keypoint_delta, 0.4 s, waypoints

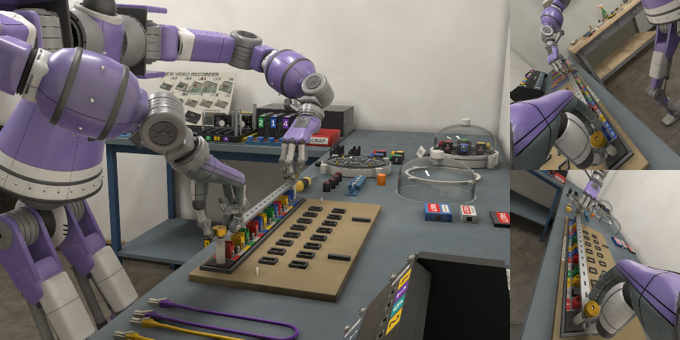R -61 295 919, 4 100 3, 74 -5 67, 29, tips 15 25 124, 24 69 125, 7 69 126, -10 40 66. L 92 295 1345, -2 100 -5, 46 5 89, 29, tips 15 -25 124, 24 -69 126, 6 -69 125, -10 -40 66. Base. Camera 384, 0 21 98, 100 0 0

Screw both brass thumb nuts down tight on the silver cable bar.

R503499500515500485474499522t500500500i500500500r500500500 L496501501482500500532500499t500501500i500501500m500500500r500500500 B500500500
